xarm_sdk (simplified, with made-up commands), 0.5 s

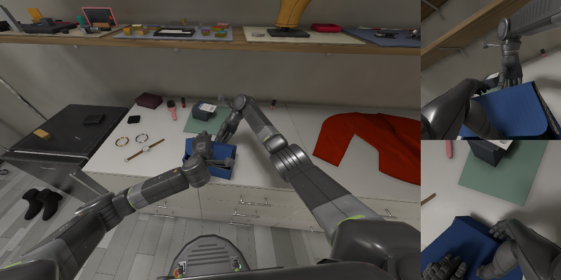R 552 -78 886, -60 58 -55, 63 -7 -77, 76, tips 16 0 124, 21 93 126, 4 89 125, -12 92 122, -28 95 107. L 482 -38 918, 46 -22 -86, -88 -3 -47, 96, tips 13 15 122, 21 -105 124, 4 -106 125, -12 -107 121, -28 -105 102. Base. Head -5 46. Camera 86 -7 1406, 67 -6 -74, -8 -100 0
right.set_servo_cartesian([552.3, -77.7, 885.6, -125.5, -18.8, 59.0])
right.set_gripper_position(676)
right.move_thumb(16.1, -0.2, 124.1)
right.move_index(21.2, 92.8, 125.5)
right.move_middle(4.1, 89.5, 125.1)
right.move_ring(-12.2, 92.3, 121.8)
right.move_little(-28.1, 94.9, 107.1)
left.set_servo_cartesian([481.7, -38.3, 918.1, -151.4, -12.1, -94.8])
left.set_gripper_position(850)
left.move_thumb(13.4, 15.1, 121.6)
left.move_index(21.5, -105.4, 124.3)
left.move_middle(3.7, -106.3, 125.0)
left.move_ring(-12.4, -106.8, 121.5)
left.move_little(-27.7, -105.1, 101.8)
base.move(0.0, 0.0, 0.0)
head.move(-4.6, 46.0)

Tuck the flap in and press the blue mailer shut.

right.set_servo_cartesian([538.6, -73.9, 878.4, -140.6, -23.9, 64.6])
right.set_gripper_position(683)
right.move_thumb(13.7, 0.8, 124.1)
right.move_index(21.3, 93.0, 125.5)
right.move_middle(4.0, 93.0, 125.1)
right.move_ring(-12.0, 93.4, 121.8)
right.move_little(-28.1, 95.4, 107.1)
left.set_servo_cartesian([473.7, -37.2, 913.9, -149.9, -12.4, -95.0])
left.set_gripper_position(770)
left.move_thumb(17.4, 6.3, 124.4)
left.move_index(21.5, -105.5, 124.8)
left.move_middle(3.8, -105.8, 125.3)
left.move_ring(-12.4, -106.3, 121.5)
left.move_little(-28.3, -104.8, 102.3)
base.move(0.1, 0.1, 0.0)
